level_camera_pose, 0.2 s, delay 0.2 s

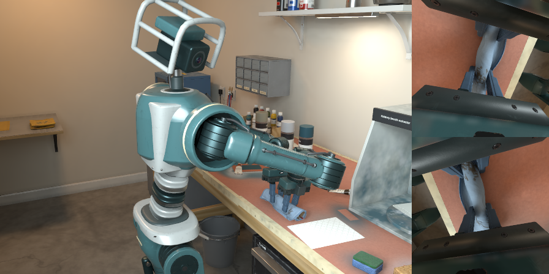R 301 650 1305, -14 99 9, 90 9 42, 26. L 268 649 1380, -3 98 -17, -90 -10 -42, 26. Base. Camera 668, 0 28 96, 100 1 0
R575663576486599509590509542026 L567662595497598483410490458026 B500500500

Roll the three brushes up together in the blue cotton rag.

R576663577486599509590509542014 L568663595497598483410490458014
